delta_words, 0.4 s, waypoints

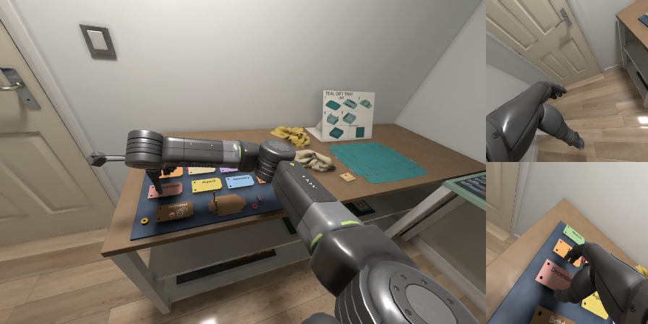R -228 407 382, 0 100 1, -28 -1 96, 66, tips 15 7 124, 24 87 126, 6 89 125, -9 40 66, -21 39 59. L -553 181 -105, 0 100 0, 61 0 -80, 96, tips 15 12 123, 21 -106 124, 4 -106 125, -13 -107 122, -28 -104 102. Base. Head -38 30. Camera 469, 7 61 79, 99 -11 0

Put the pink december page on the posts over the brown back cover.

R left 1 down 7 tipaway 0 open 3t500497500i500501500m500500500r500500501l500500500 L right 1 away 1 tipaway 0 B500500500 E504501
